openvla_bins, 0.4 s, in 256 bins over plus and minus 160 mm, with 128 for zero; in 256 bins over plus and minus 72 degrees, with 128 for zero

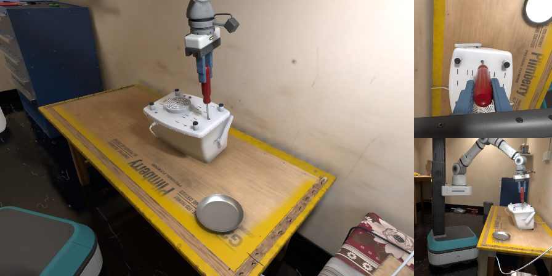R -4 -178 705, 6 79 61, -48 56 -68, 25. Base. Camera 528, 4 -85 -52

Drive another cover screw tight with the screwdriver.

128 130 128 127 97 104 0 128 128 128
